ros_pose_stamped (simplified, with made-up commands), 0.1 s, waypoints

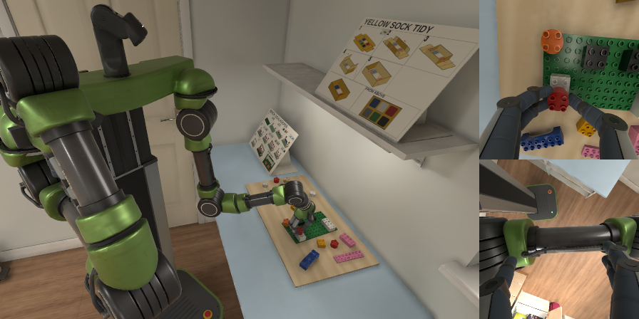R 247 -234 1394, 0 0 -100, 100 0 0, 126, tips 0 -75 146, 12 74 147, -12 74 147. L 425 466 834, -2 -3 -100, 47 88 -3, 22, tips 0 20 144, 12 -17 146, -12 -19 146. Base. Camera 726 -324 1699, -54 65 -54, 76 65 2
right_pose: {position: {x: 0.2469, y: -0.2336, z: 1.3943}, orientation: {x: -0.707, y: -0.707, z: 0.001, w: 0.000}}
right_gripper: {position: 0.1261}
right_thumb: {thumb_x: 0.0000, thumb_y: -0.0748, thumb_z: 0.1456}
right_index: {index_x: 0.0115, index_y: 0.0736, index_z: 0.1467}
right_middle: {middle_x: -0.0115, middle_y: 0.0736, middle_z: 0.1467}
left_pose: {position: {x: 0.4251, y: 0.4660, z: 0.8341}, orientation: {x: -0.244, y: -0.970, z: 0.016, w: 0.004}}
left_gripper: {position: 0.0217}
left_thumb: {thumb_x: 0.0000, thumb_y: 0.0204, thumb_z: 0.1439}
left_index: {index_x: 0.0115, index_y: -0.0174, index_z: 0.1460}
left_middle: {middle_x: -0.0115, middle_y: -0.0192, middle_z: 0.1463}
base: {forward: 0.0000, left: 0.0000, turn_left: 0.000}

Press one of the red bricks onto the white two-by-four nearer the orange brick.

right_pose: {position: {x: 0.2479, y: -0.2329, z: 1.3942}, orientation: {x: -0.707, y: -0.707, z: 0.001, w: 0.000}}
left_pose: {position: {x: 0.4245, y: 0.4655, z: 0.8227}, orientation: {x: -0.238, y: -0.971, z: 0.023, w: 0.006}}
left_gripper: {position: 0.0074}
left_thumb: {thumb_x: 0.0000, thumb_y: -0.0045, thumb_z: 0.1329}
left_index: {index_x: 0.0115, index_y: 0.0025, index_z: 0.1380}
left_middle: {middle_x: -0.0115, middle_y: 0.0027, middle_z: 0.1373}
base: {forward: 0.0000, left: 0.0000, turn_left: -0.001}
